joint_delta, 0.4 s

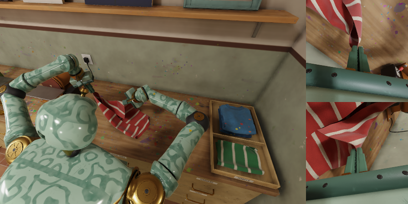R joints 112 27 -93 100 -96 48 -100, 555 56 141, 24 71 -67, 22 63 75, 2. L joints 130 56 -89 107 141 -113 -61, 515 253 214, 24 -12 -96, -45 86 -22, 2. Torso joints 218. Base. Camera -9 -299 738, 70 23 -68, 30 -95 -1

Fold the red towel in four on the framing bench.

R600535478612393570740499 L543444494430517504602498 B500500500
